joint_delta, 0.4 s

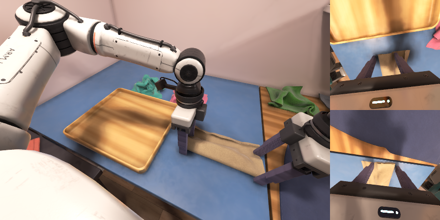R joints 107 36 -107 103 109 -68 -35, 442 -89 17, -3 24 -97, -99 -12 0, 81. L joints 111 38 -109 114 103 -73 -12, 407 124 15, 1 -8 -100, 99 12 0, 68. Torso joints 201. Base. Head 32 42. Camera 141 44 397, 63 39 -67, 53 -85 0

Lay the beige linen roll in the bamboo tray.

R500499500500499500501495 L497501500496503501495494 B500500500 E501500
